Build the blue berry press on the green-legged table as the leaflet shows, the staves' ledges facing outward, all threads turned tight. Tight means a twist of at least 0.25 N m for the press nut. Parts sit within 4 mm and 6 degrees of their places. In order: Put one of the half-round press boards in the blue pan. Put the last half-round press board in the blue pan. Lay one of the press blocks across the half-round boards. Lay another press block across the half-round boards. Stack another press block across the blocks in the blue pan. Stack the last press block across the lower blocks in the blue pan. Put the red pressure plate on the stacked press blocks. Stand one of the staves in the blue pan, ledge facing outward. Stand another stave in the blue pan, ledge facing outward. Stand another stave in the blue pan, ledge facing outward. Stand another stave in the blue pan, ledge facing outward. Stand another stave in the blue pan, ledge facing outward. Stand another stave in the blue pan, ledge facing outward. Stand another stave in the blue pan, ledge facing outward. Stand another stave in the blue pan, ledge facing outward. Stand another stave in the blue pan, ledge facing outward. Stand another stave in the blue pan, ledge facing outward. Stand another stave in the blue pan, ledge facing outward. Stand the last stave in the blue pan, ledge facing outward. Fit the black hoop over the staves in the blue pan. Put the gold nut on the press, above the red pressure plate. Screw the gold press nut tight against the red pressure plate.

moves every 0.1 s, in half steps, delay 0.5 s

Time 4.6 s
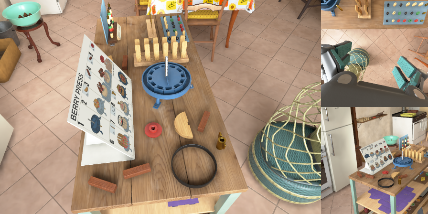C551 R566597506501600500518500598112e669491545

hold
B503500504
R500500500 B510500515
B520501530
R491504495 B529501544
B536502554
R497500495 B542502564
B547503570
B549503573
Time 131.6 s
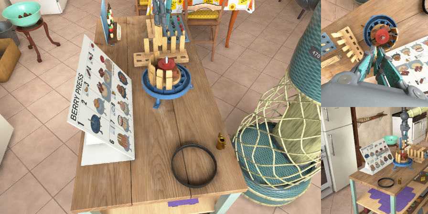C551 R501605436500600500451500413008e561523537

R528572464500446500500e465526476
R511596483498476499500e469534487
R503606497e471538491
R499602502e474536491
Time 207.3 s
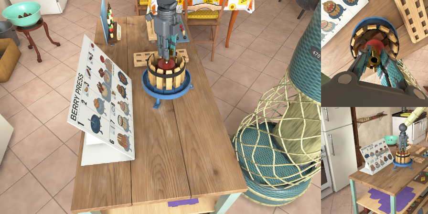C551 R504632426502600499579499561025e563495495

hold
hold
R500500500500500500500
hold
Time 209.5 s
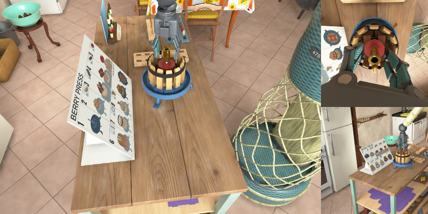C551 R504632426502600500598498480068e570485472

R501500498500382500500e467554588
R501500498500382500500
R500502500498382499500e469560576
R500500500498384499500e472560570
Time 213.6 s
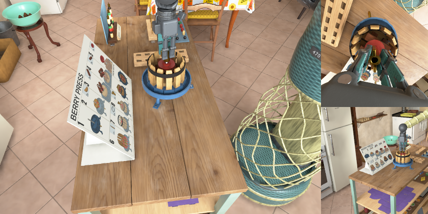C551 R504632426501600499526499403025e546541533

R498500499502608501500
R498498499500608500500e508466481
R498498499500608500500
R498498499500608500500e510466479
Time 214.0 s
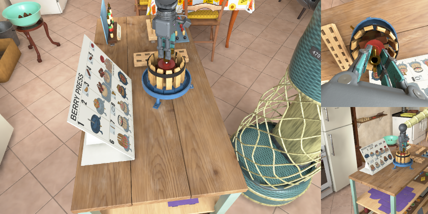C551 R504632426502600500451501413025e548536531

R498498499502608501500
R498498499503608500500e512460471
R498498499503608500500
R498498499502610501500e517454465
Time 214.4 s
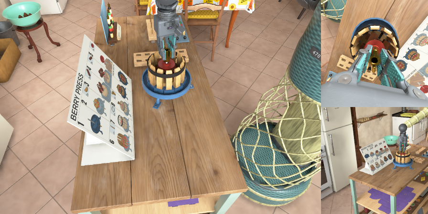C551 R504632426502600500403501475024e549529527

R498498499502612501500
R498498499502614501500e519448453
R500498497502614501500
R500498497502616501500e524444441
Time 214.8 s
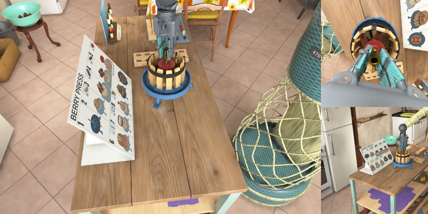C551 R504632426502600500415502552024e552521522

R500498497502618501500
R500498497503618500500e527444426
R500498497503618500500
R500498497502618501500e531448414
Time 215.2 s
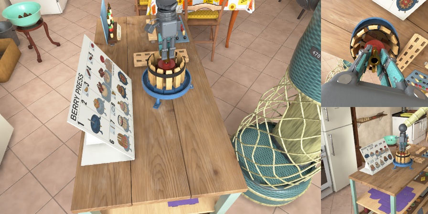C551 R504633426502600500482501598024e555511513

R500498497502618501500
R500498497502618501500e534456405
R500498497502608501500
R500498497502564501500
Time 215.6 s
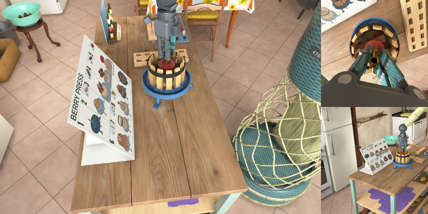C551 R504633426502600500564499577024e560499500

R500498497502522501500
hold
hold
R498498499500498500540
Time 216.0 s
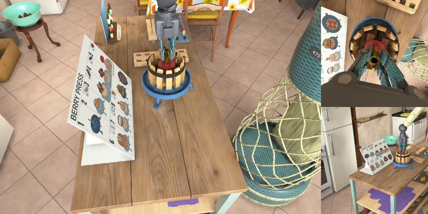C551 R504633426502600500600498500024e567489481

R500498497500498500540
R500498497500498500540
R501500498500498500528
hold
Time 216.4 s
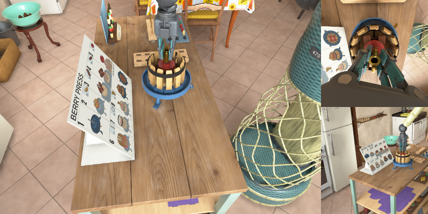C551 R504633426501600500598499480024e569486473

hold
R500500500500488500500
R500500500500446500500e484516550
R502500501498404499500
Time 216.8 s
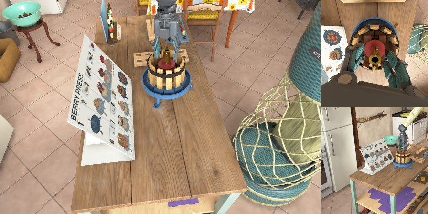C551 R504633426501600500598499481068e569486473

R500500503498386499500e468542596
R499500502499382502500
R500500497499382502500e469550586
R503500497500382500500e467556585
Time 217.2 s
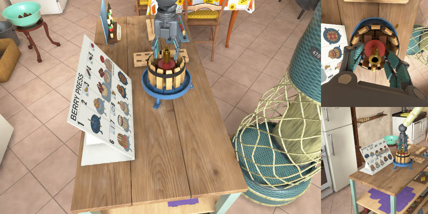C551 R504633426501600501599499490068e569487474

R500500500500382500500
R499500502500384500500e474558567
R501500498500386500500
R501500498498386499500e477556554
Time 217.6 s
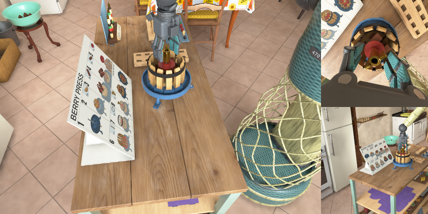C551 R504633426501600500573499568068e563494492

R501500498498386499500e478554550
R500502500500388500500e479552543
R500500500500390500500
R501500498500392500500e487544531
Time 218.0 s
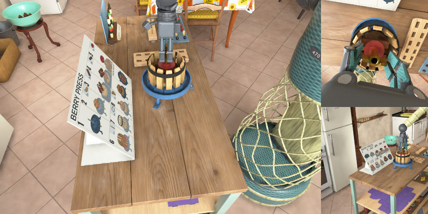C551 R504633426501600500495500600068e557506509

R503500497500392500500
R501500498500392500500e488540527
R501498498498394499500
R500500500498394499500e489538522
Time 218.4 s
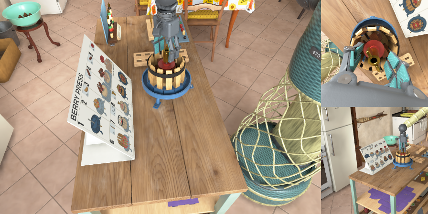C551 R504633426501600500422501562068e553518519

R501500498500392500500
R501500498499392502500e492534519
R501500498499394502500
R500500500498394499500e493530515
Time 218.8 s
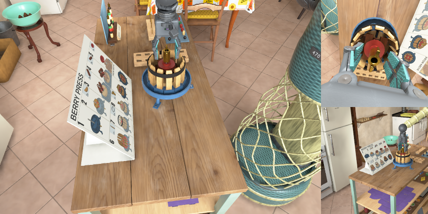C551 R504633426501600500401501486068e550527525

R500500500500396500500
R501500498500398500500e492528512
R501500498500398500500
R500500500500396500500
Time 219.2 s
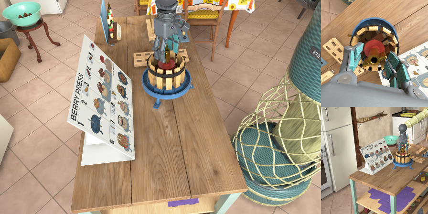C551 R504633426501600500441501419068e548534529

R500500500498396499500e497522510
R501498498498410499460
R501500498500448500460
R501500498500484500460
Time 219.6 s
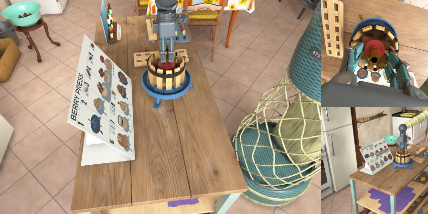C551 R504633426501600500514500401068e546540532

R501500498500500500462
R500500500
hold
hold
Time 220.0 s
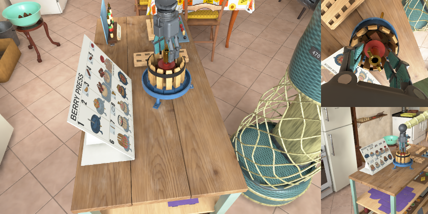C551 R504633426502600500574499433062e546544534

hold
R500500500502542501500e500498500
R500500500502586501500
R500500500502602501500
R500500500502602501500e505478491
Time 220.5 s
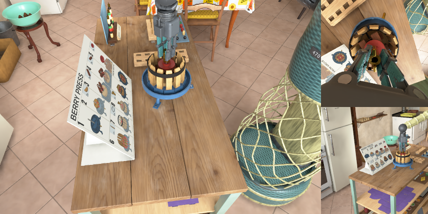C551 R504633426502600500576499435025e545544534

R500500500502604501500
R500500500500604500500
R501500498501604498500e505476485
R501500498501606498500
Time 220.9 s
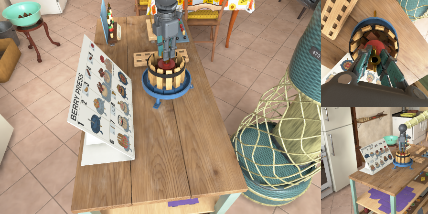C551 R504633426502600500544499410025e546543534

R501500498501606498500e506472484
R501500498503606500500
R501500498503608500500e507468480
R500500497503608500500
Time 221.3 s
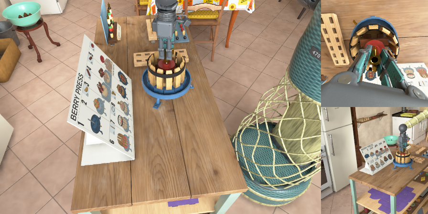C551 R504633426501600499469500405025e547538532

R500500497500608500500e508468478
R500500497500608500500
R500500497500608500500e511462475
R500500497500610500500
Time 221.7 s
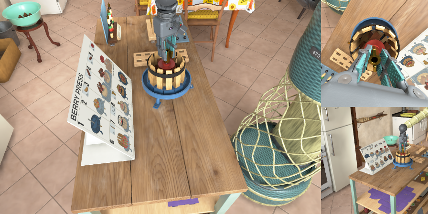C551 R504633426501600500410501455025e549532529

R498500496500612500500e513458466
R498500496501612498500
R498500496500612500500e518452455
R498500496502614501500e520448452
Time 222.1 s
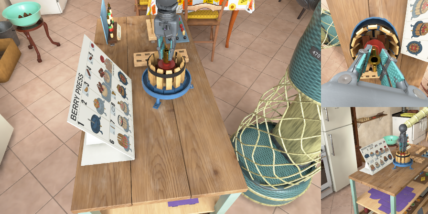C551 R504633426501600500406501534025e551524524

R497500497502616501500
R497500497502616501500e523442433
R497500497503618500500
R497500497503618500500e527444418
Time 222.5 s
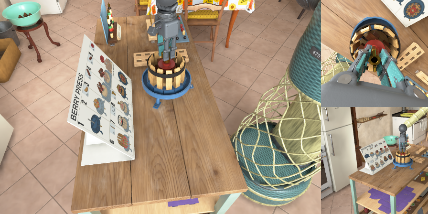C551 R504633426502600500461501592025e554515517

R497500497503618500500
R498500499503620500500e532448407
R498500499503620500500e532454404
R498500499504608501500e528462408
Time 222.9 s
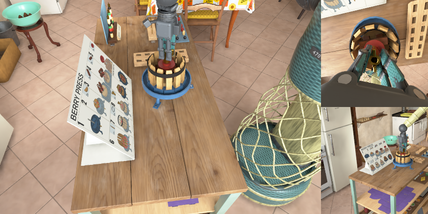C551 R504634426502600499545500589025e558504506

R498500499504564501500
R498498499502522501500
hold
hold
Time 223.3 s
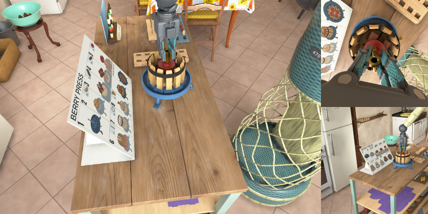C551 R504634426502600499598498521025e564493489

R500500500500500500500
hold
hold
hold
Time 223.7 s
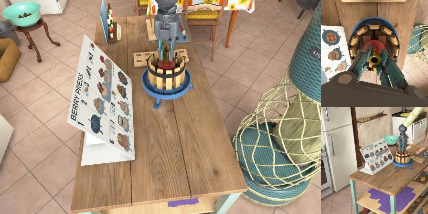C551 R504634426502600500598498481025e568488477

R500500500500500500500
hold
hold
hold
hold
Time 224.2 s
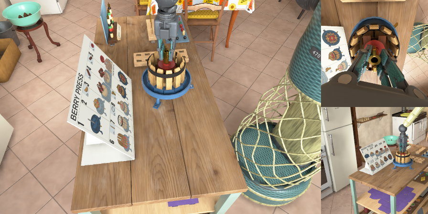C551 R504634426501600500598498480025e568488476

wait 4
R500500500500500500540
R500500500500500500540
R500500500500500500540
hold
hold
hold
R501500498500472500500
R501498498500426500500e480522557
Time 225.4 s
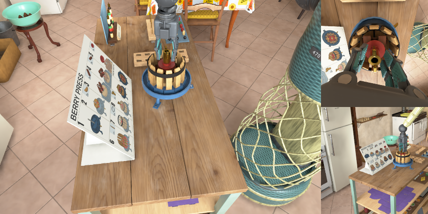C551 R504634426502600500598498480059e568488477

R499498502500394500500e471538583
R497500503500384500500e468546591
R500502500500384500500
R501500498500384500500e470554582
R501498498500384500500
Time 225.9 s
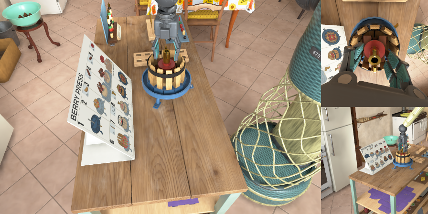C551 R504634426502600500599498488067e567488478

R500500500498384499500e473558572
R500502500498386499500
R500502500500386500500e478556557
R501500498499388502500
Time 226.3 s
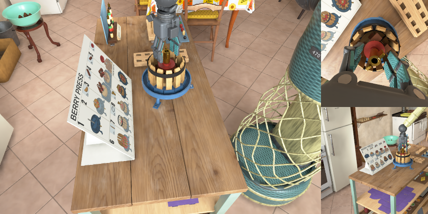C551 R504634426502600500576499565067e561497496

R501500498498390499500e482550543
R501500498500408500460
R501500498500450500460
R501500498500484500460
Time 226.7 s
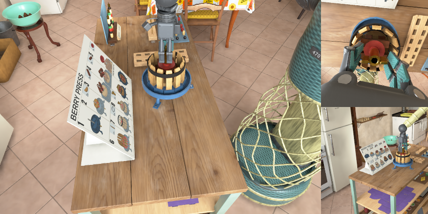C551 R504634426502600500499500600067e555509511

R501498498500498500460
R500500500500502500481
hold
hold
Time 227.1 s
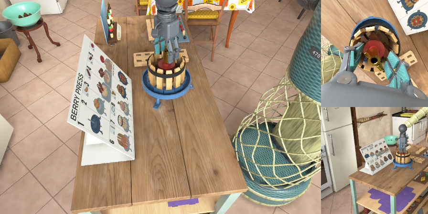C551 R504634426501600500429501570067e552519520

hold
R498500499500542500500e502488491
R498500499500582500500
R498500499500600500500e514460465
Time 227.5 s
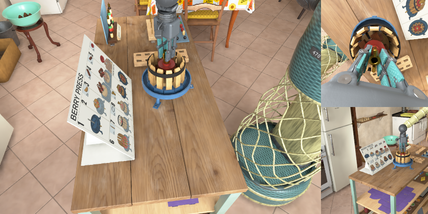C551 R504634426501600500424501565024e552520520

R498500499502602501500
R498500499502600501500e518454455
R498500499502600501500
R498500499503600500500e520452446
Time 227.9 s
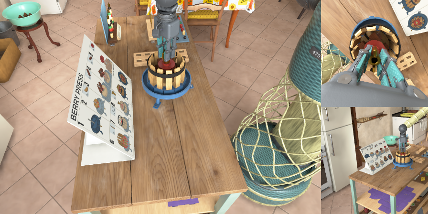C551 R504634426502600500438501579024e552519520

R500500497503598500500
R500500497502578501500
R498500499502556501500e513474466
R498500499500544500500
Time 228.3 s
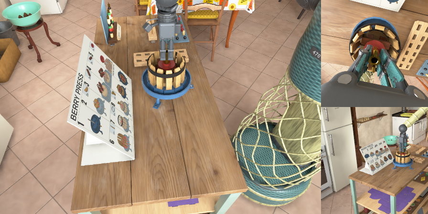C551 R504634426501600500507500600024e555510512

R498500499500540500500
R498500499500526500500
hold
hold
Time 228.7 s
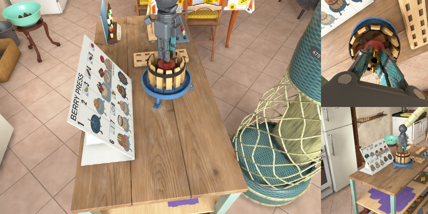C551 R504634426501600500565499576024e559500500

R498498499500516500500
R500498497500528500500
R500498497502520501500
R500498497502508501500
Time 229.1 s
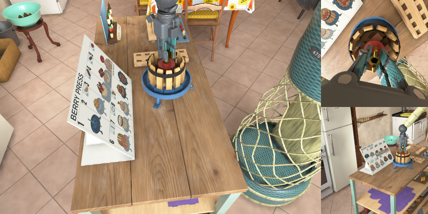C551 R504634426502600500581499559024e561497496

hold
hold
R498498499499508502500
R498498499499512502500e500498500
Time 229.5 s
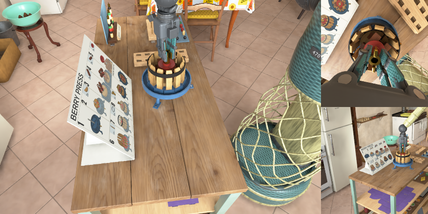C551 R504634426502600500587498549024e562496493

R498498499500510500500
hold
hold
R500500500500500500500
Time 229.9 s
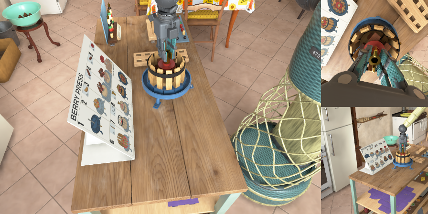C551 R504634426501600501588498548024e562495492

hold
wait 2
R501500498500500500526
hold
hold
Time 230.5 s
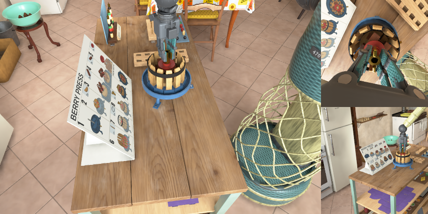C551 R504634426502600500590499544024e562495492

hold
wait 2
R500494500500500500530
R498480499500502500500
R498460499
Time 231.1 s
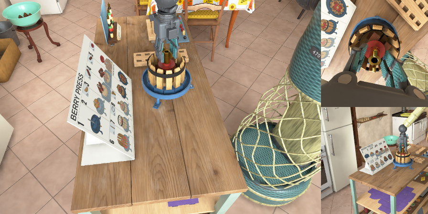C551 R504634426502600500590499544051e562495492

R501436498500502500500e532480522
R503418500e538476530
R502412501e539476528
R500424500e534480521
R500444497e525486514
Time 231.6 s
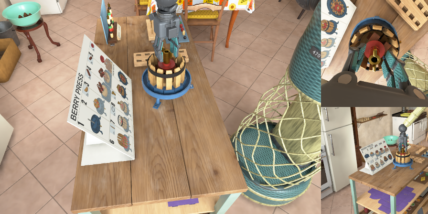C551 R504633426502600500590498544064e563494492

R500464497500500500500e516492509
R500480500
R502490501
R500494500
